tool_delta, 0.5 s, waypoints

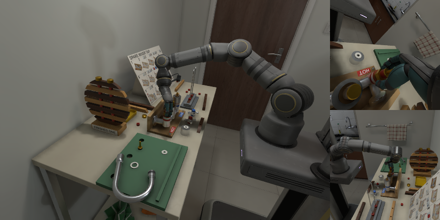R 35 396 688, 0 100 1, 17 1 -99, 30, tips 12 17 104, 20 60 105, 4 59 105. Base. Camera 493, 3 49 87, 100 -6 0

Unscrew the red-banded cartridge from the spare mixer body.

R501500498499501633505t501498500i500503500m501503500 B500500500
